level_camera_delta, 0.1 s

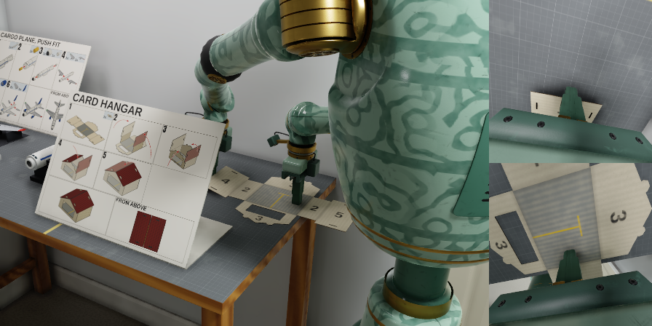R 151 626 1170, 0 100 -1, 48 1 88, 0. L -69 616 1290, -7 100 4, 48 0 88, 0. Base. Camera 1460, 1 41 91, 100 -3 0

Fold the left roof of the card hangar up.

R500504500500500500500 L510486494497500495500 B500500500
